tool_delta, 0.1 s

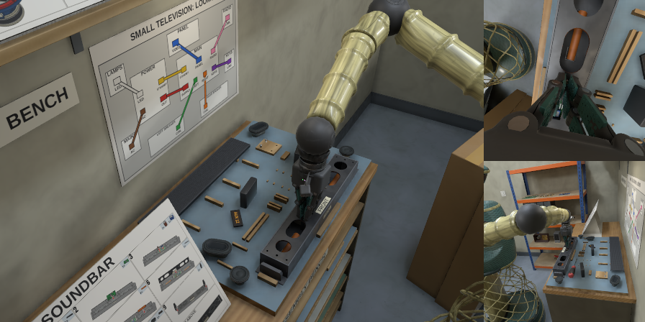R 162 808 813, 0 100 0, -82 0 57, 8. Base. Camera 897, 0 62 78, 100 1 0

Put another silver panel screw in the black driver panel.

R501495501500500551492 B500500500
